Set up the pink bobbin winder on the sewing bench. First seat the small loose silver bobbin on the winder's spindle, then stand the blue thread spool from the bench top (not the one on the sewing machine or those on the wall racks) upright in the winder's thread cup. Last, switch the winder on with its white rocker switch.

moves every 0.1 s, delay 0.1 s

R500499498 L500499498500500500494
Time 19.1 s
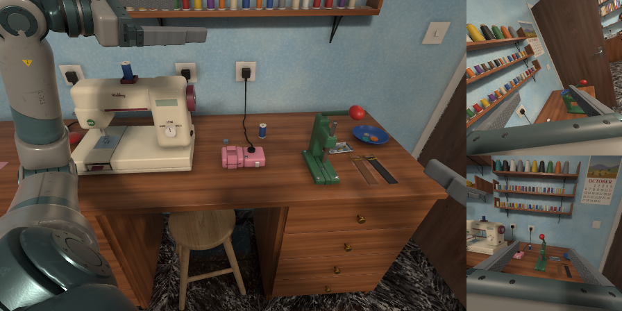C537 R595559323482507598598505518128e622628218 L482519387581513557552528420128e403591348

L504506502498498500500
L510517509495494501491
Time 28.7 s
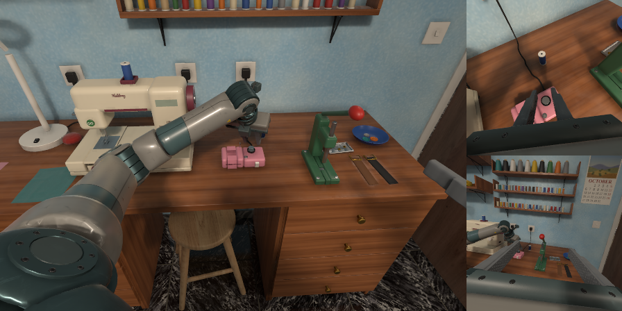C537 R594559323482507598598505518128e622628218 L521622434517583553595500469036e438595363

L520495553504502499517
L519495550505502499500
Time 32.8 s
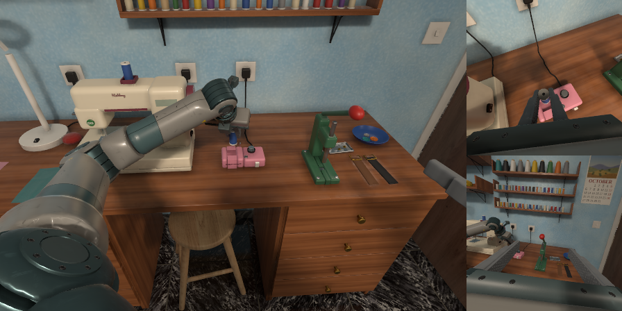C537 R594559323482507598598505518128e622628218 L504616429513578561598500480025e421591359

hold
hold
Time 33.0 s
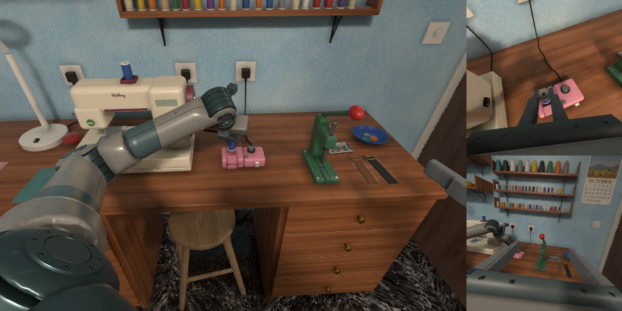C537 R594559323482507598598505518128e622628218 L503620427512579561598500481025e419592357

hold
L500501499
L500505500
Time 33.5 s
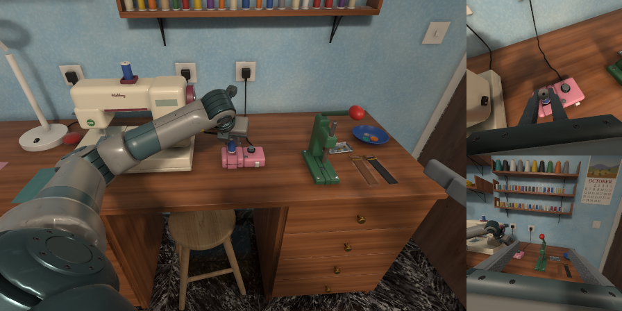C537 R594559323482507598598505518128e622628218 L503621427512579560598500481025e419593357

L500511498
L500508498
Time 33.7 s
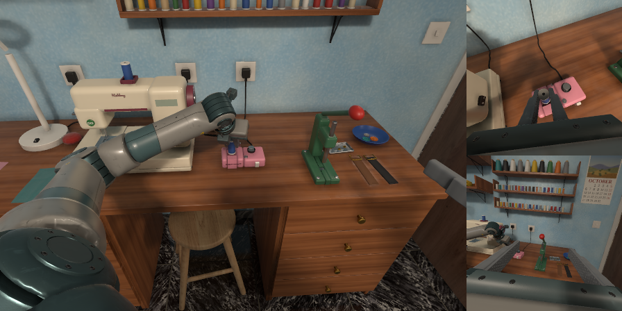C537 R594559323482507598598505518128e622628218 L503623427512579560598500481025e419594357

L500504499
hold
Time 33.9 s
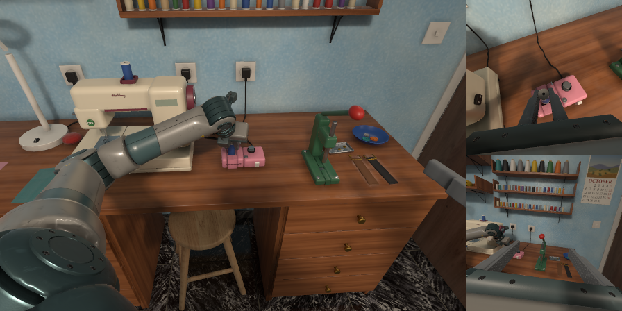C537 R594559323482507598598505518128e622628218 L503625427512579560598500481025e418594356

hold
L500500499500500500516
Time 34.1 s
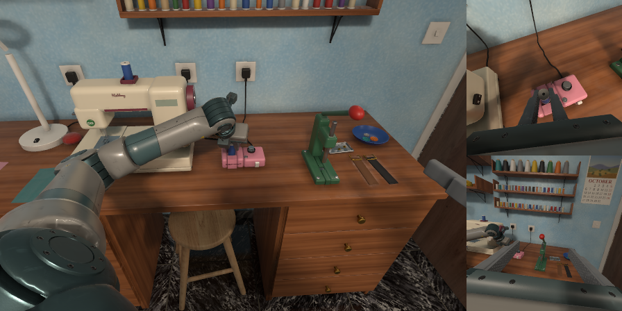C537 R594559323482507598598505518128e622628218 L503626427512579560598500481025e418594356

hold
hold
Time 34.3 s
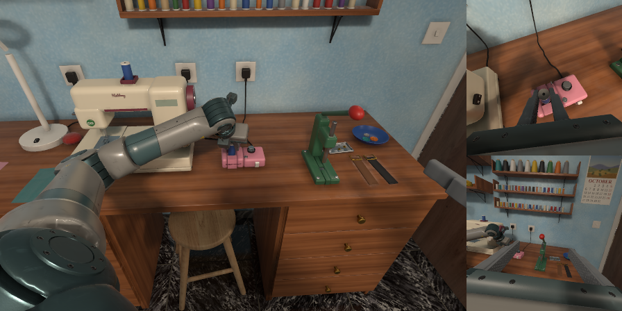C537 R594559323482507598598505518128e622628218 L503626427512579560598500481041e418594356

hold
L500496497
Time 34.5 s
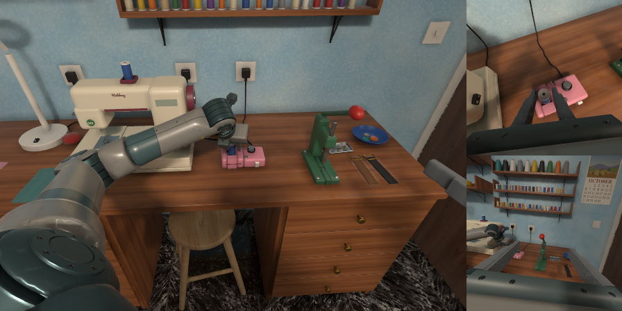C537 R594559323482507598598505518128e622628218 L503626427512579560598500481041e418595356

L498489489
L498482479500499500500
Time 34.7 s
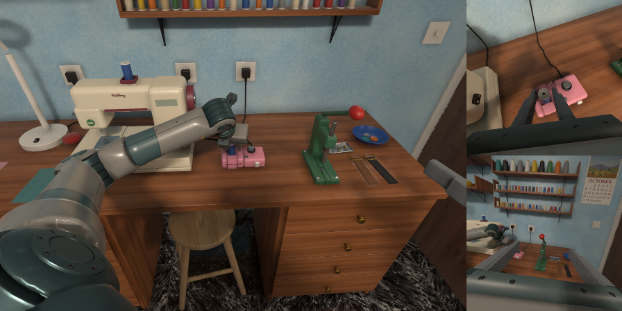C537 R594559323482507598598505518128e622628218 L503626427512579560598500481041e418594356

L506485467500497500500
L519495461500494500500
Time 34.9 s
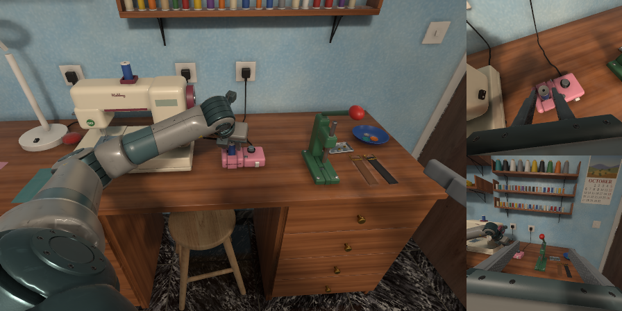C537 R594559323482507598598505518128e622628218 L502622423512579561598500481041e417593356

L533509462499492500500e540520508
L541518468499490501484e547513513
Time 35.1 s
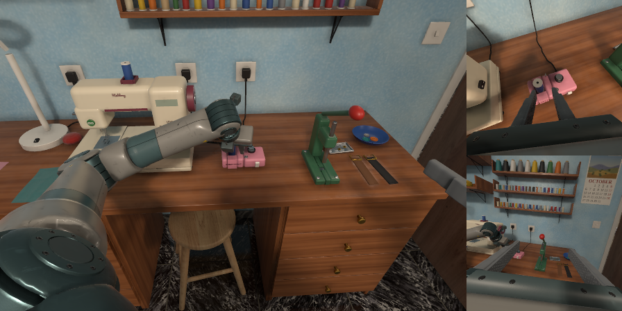C537 R595559323482507598598505518128e622628218 L506622416509579561599500485041e420595357

L543524475500490501500e548506514
L539524482500491501474e544501513
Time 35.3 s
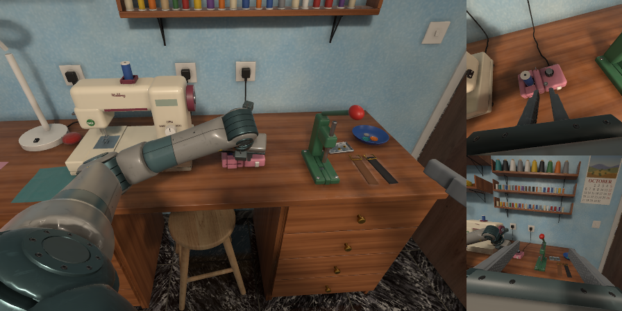C537 R594559323482507598598505518128e622628218 L514626410505579561600500492025e428598358

L530522491500494500500e533500509
L520519498500496500500e521496507
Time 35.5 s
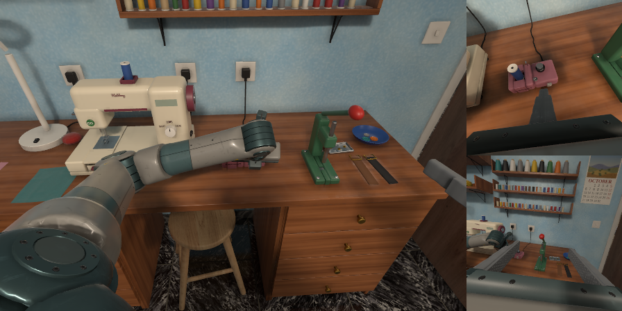C537 R594559323482507598598505518128e622628218 L521631407501579561600501497000e436598361

L509512501500497500500e511496504
hold
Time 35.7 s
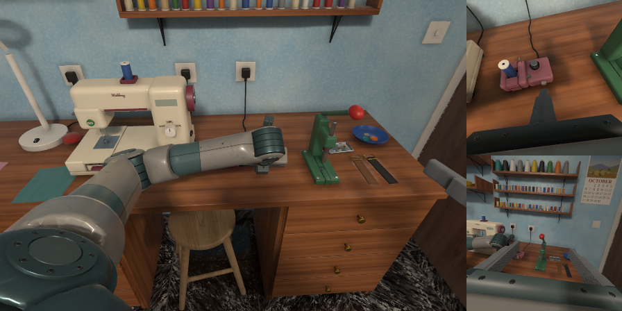C537 R594559323482507598598505518128e622628218 L524635408500579561600501500000e440598362

hold
L500499499
